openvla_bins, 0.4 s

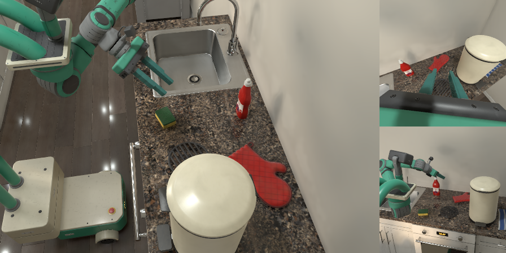R -79 -130 1033, 73 59 35, -41 78 -47, 39. Camera 2085, 1 -60 -80

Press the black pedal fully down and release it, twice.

120 201 102 125 129 129 19
